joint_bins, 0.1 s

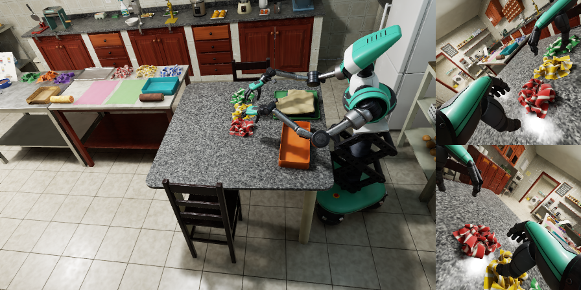R joints 63 22 -29 73 51 -62 -8, 711 -125 960, 22 19 -96, 84 46 29, 68, tips 15 6 124, 21 88 125, 4 88 125, -13 89 121, -27 89 109. L joints 66 27 -40 78 54 -57 1, 696 99 966, 24 -19 -95, -83 47 -30, 69, tips 15 -5 125, 21 -89 125, 4 -89 125, -13 -89 122, -27 -89 109. Torso joints 224. Base. Camera 488 1549 2109, 22 -70 -68, -97 -19 -13

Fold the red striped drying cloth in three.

125 124 128 123 128 142 123 191 128 129 128 128 126 128 128 127 128 128 127 128 128 128 128 122 125 128 127 122 142 128 197 128 128 128 128 128 128 128 128 128 128 127 128 128 127 127 128 128 128 128
